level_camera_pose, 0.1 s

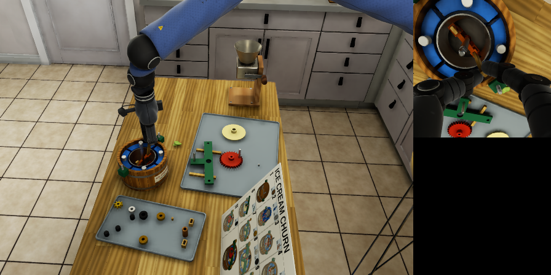R -176 815 891, 1 100 7, -27 -7 96, 37, tips 0 -10 175, 15 8 176, -15 90 178. Base. Camera 947, 1 67 74, 100 -1 0
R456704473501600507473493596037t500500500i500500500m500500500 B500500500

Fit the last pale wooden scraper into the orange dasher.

R456704472503599511473490596022t500504498i500493497
